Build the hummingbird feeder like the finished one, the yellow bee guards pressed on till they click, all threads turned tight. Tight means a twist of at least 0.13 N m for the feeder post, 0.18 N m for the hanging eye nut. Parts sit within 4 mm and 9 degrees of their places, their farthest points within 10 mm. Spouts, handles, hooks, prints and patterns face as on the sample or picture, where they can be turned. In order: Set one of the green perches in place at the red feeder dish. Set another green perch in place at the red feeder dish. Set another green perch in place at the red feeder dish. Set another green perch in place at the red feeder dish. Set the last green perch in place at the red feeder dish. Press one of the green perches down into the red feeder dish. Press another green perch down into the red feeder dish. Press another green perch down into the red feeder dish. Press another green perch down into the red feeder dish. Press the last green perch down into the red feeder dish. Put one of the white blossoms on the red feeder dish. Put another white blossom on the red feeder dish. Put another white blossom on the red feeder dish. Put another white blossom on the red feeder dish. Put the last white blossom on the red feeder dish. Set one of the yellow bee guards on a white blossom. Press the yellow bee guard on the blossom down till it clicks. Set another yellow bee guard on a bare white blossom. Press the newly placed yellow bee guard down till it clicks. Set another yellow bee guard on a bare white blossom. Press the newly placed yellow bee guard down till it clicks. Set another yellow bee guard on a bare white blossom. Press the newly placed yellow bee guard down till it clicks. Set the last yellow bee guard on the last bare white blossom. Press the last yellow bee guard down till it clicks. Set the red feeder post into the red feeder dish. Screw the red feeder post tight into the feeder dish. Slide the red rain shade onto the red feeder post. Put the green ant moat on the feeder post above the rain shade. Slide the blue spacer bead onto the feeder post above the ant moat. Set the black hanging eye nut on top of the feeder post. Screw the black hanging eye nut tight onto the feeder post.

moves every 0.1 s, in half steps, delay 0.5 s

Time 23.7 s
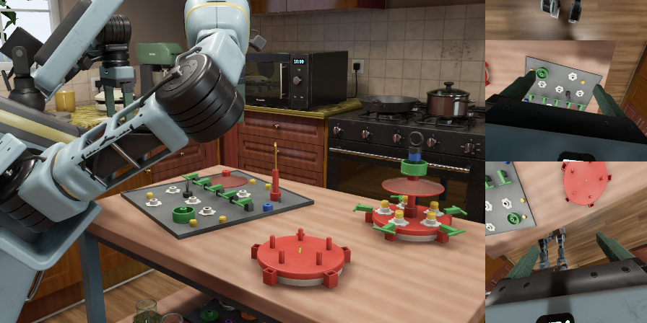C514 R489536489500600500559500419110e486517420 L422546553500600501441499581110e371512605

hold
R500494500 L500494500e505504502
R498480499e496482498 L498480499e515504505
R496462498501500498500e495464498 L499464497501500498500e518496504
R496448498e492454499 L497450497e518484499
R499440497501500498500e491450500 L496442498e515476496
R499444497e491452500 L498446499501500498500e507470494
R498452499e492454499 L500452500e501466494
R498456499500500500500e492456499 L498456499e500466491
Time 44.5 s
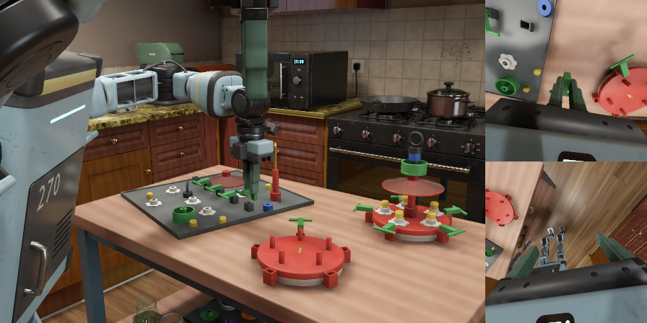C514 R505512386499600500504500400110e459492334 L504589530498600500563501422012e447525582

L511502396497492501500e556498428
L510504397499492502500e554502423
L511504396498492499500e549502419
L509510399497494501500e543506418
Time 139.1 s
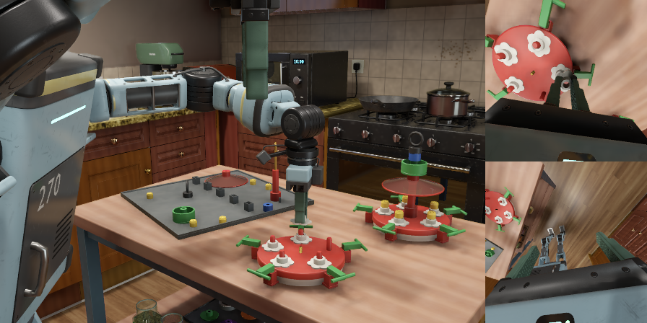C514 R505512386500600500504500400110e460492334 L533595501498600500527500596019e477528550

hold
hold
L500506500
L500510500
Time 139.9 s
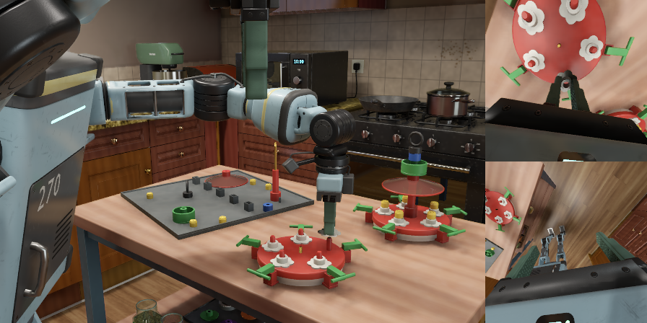C514 R505512386499600500504500400110e460492334 L544596487499600500524500597019e483530532

L500520500
L500520500
L500520500
L500516500
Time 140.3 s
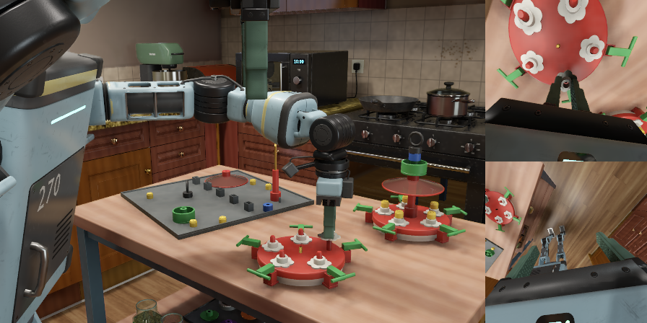C514 R505512386499600500504500400110e460492334 L544599487499600500525500597019e483532532

L500510500
L500504500
L500502500
hold
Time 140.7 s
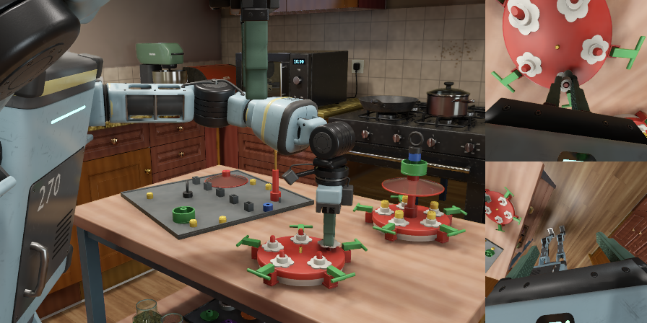C514 R505512386499600500504500400110e460493334 L544603487499600500525500597019e484534531

hold
L500500500500500500510
hold
hold
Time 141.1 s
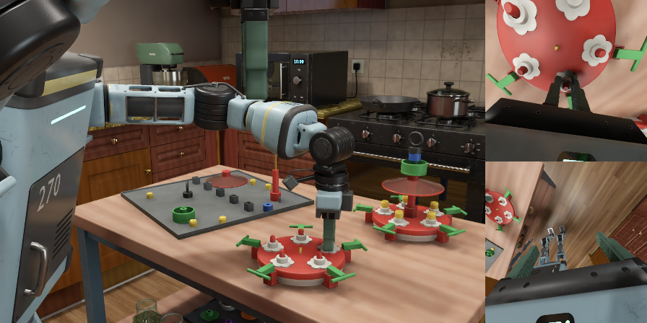C514 R505512386499600500504500400110e460492334 L544605487499600500525500597020e483536531

hold
L500498500
L497486501
L494472504500498500500
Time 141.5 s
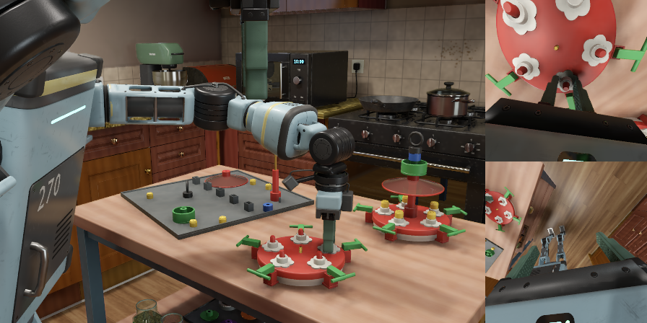C514 R505512386499600500504500400110e460492334 L544605487499600500525500597031e483536531

L482460516500496500500e492468534
L466456533500492500500
L445470555500488500500
L428488569500486500500
L420502576499484502500
L420506576499482502503
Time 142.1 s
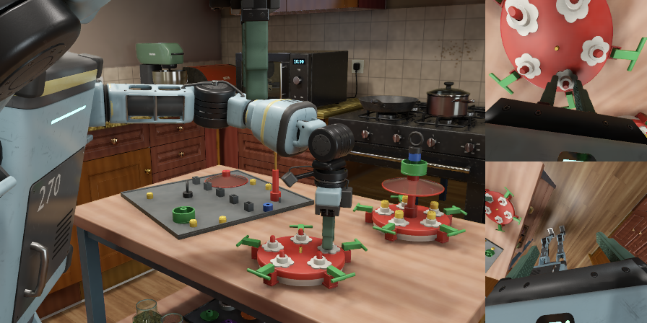C514 R505512386499600500504500400110e460492334 L544602488499600500524500597031e483534532

L420512576500482500500e438494586
L419514576502484501500
L419514574501484503500
L420516576499482502500
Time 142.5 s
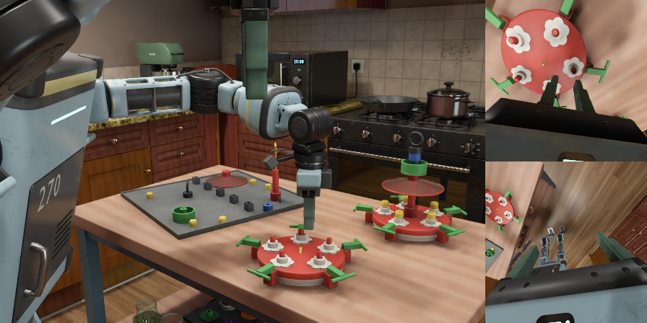C514 R505512386499600500504500400110e460493334 L533596498500600501516499599031e477528549

L420514576499482502500
L421512575500484500500
L422512573502484501500
L428512569502484501500
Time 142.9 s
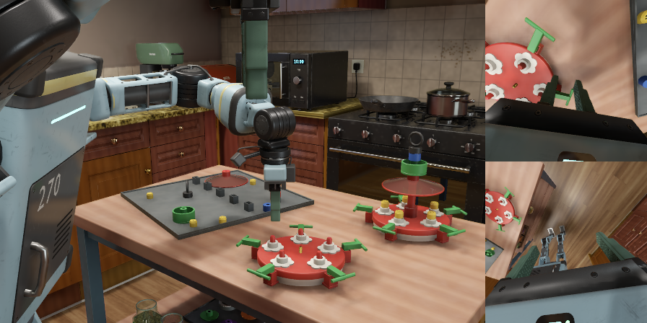C514 R505511386500600500504500400110e459492334 L515598514500600501504499600031e464527568

L446510553499488502500
L465508535499492502500
L482504516
hold
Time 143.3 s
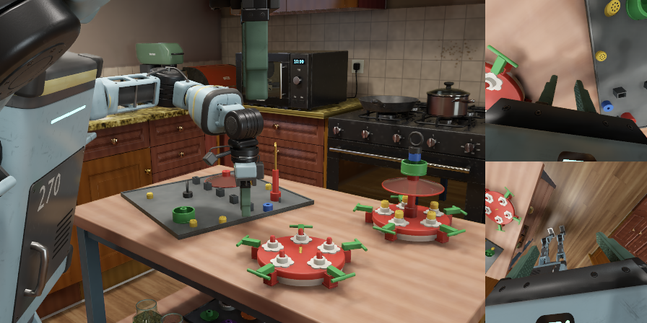C514 R505512386499600500504500400110e460492334 L498601531500600501491499600034e445529583

hold
hold
L502520501
L502538501e511504496
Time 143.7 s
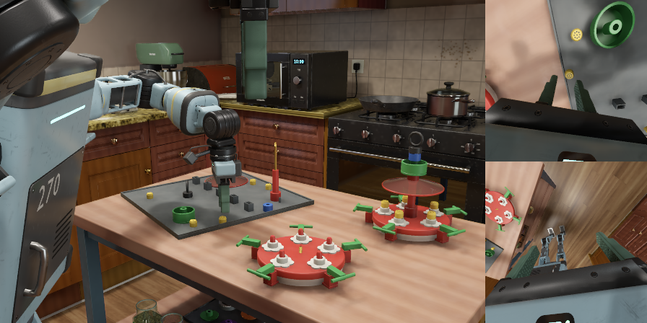C514 R505512386499600500504500400110e459492334 L486603542499600500481499598034e430531591

L500536500e511502496
L502522501
L500516500
L500510500
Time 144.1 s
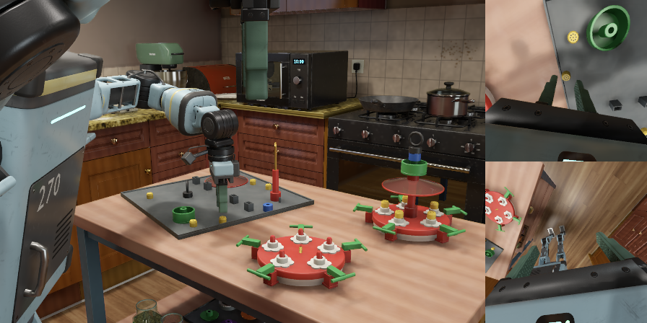C514 R505512386499600500504500400110e459492334 L485603543499600501481499598034e429531591

hold
hold
L500500500500500500466
hold
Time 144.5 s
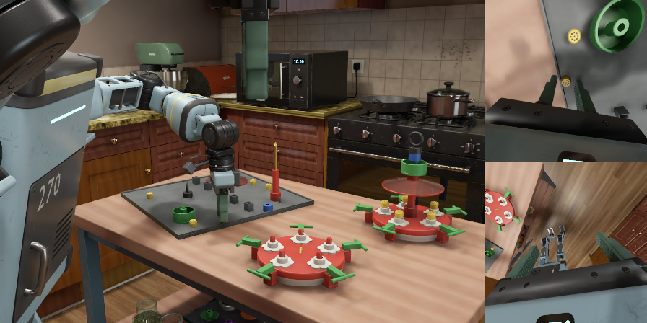C514 R505512386499600500504500400110e460492334 L485610543499600501481499598034e430532590

hold
hold
hold
hold
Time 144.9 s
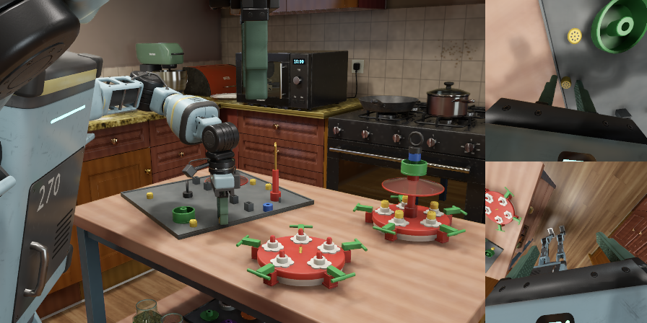C514 R505512386499600500504500400110e459492334 L485611543499600501481499598034e431532590

L501488498
L503476497501498498500
L515464485501494498500
L531462470500488500500
L550468452499480502500
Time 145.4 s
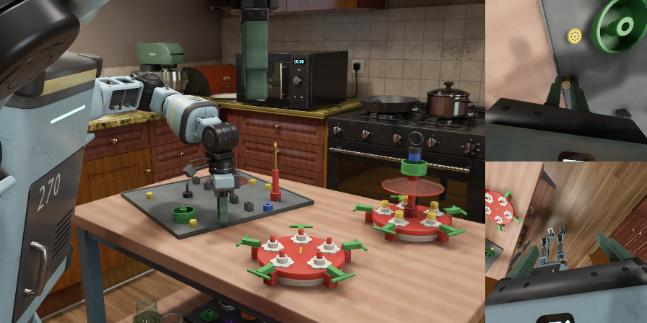C514 R505512386499600500504500400110e459492334 L485611543499600501481499598018e431532590

L564478439499474502500
L572484431500472500500
L573486429500472500500e586488444
L573486429500472500500e581486440
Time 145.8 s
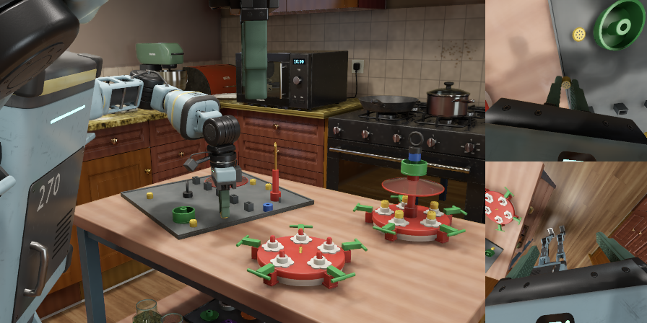C514 R505512386500600500504500400110e459492334 L487605541500600501478499598018e431531590

L575484430501472498500
L573486429499472497500
L573484429498472499500
L569488432500472500500
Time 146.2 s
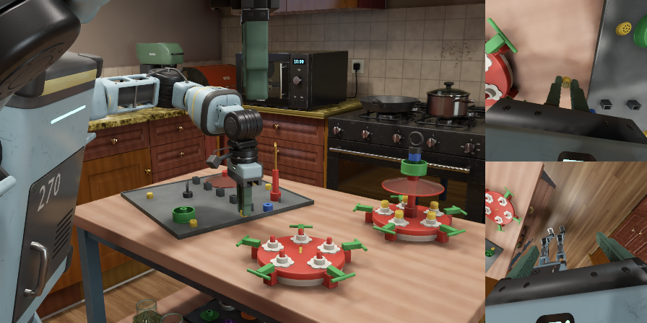C514 R505512386499600500504500400110e459492334 L501601527499600501460499592018e447530582

L565490437500474500500
L549494454501480498500
L533496471499488497500e521494463
L515498487
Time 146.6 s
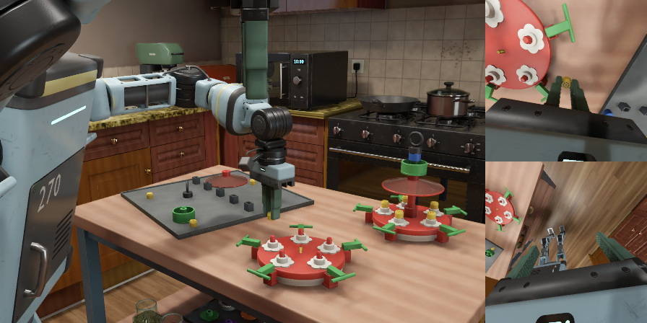C514 R505512386500600500504500400110e460493334 L517597512499600500441499581018e464528568

L503500497500498500500
hold
hold
L502504501
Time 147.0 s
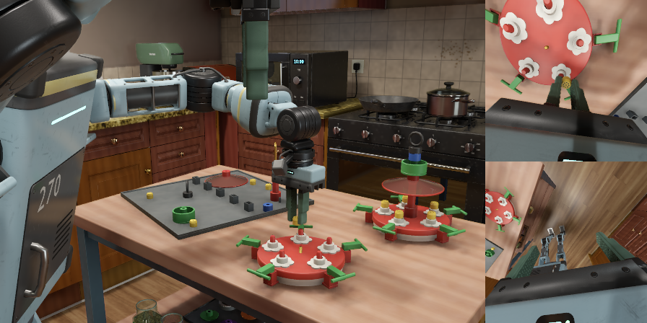C514 R505512386499600500504500400110e460493334 L529596501499600501428499570018e475528553

L502510501
L502514501
L500514500
L500516500500498500500
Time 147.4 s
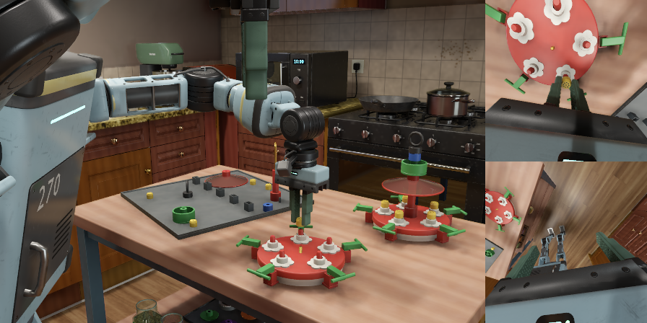C514 R505512386499600500504500400110e460492334 L531596500499600500427499569018e476528551

L500518500
L500514500
L500508500
hold
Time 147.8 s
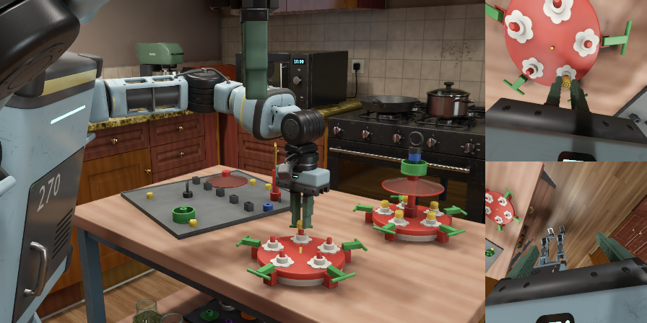C514 R505512386499600500504500400110e460492334 L531598500499600500427499569018e476529551

L500504500
hold
hold
L500504500500500500510
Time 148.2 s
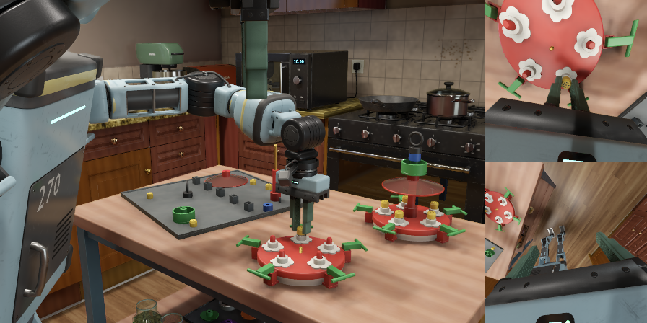C514 R505512386500600500504500400110e460492334 L531601500499600500427499568018e476530550

hold
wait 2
L500494500
L498486499
L498480499
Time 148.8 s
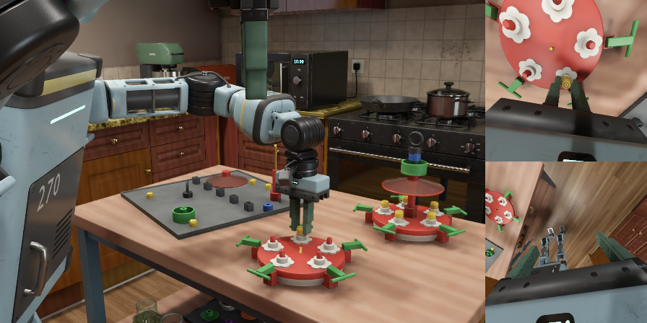C514 R505512386499600500504500400110e460492334 L531601500499600500427499568027e476530550

L500482500
L500490500
L500496500
hold
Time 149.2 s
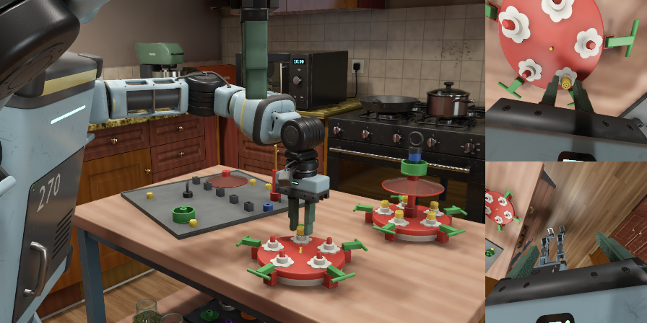C514 R505512386499600500504500400110e460492334 L531601500499600500427499568028e476531550

L500500500500500500472
hold
hold
hold
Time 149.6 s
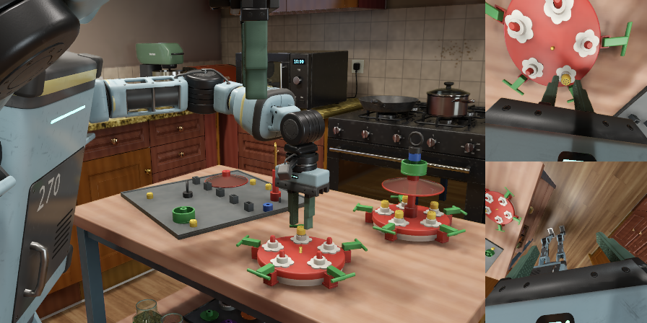C514 R505512386499600500504500400110e459492334 L531598500499600500427499568028e476529551

hold
L500504500
L500508500
L500518500
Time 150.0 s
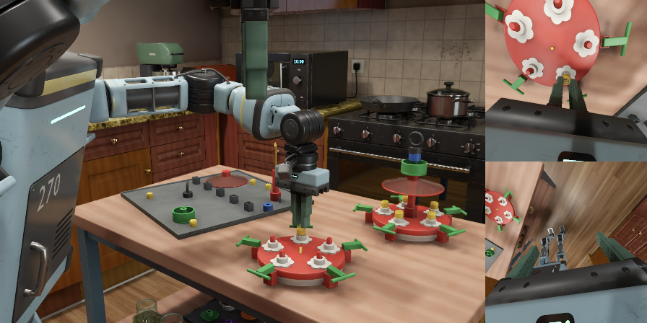C514 R505512386499600500504500400110e459492334 L531597500499600500427499568005e476529551

L500524500
L499536502
L499544502
L499548502
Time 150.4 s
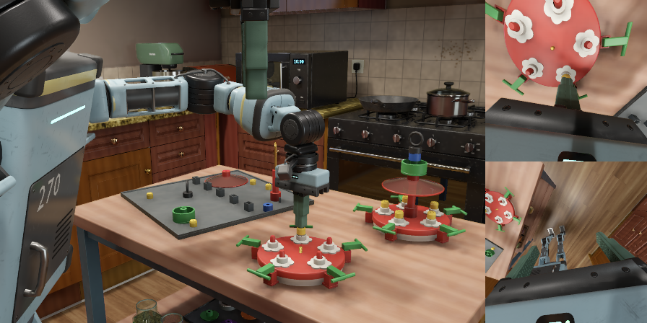C514 R505512386499600500504500400110e459492334 L531598500499600500427499568000e476529551

L499552502
hold
R510502502 L506504501500500500510
L506504501500500500505
